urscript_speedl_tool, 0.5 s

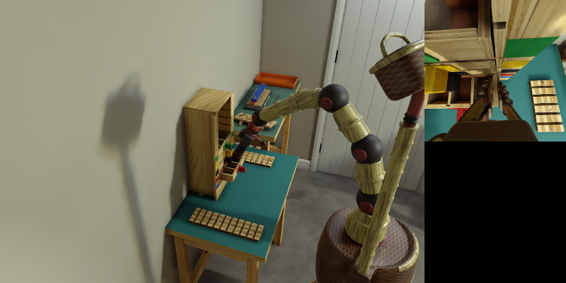R 95 1124 1500, -40 91 14, 37 2 93, 8. Base. Camera 1268, -2 56 82, 100 3 0

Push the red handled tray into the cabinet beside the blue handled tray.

speedl(in_tool([0.001, 0.000, 0.001, 0.00, 0.00, 0.00]), a=5)
rq_move(219)
set_base([0.000, 0.000, 0.000])
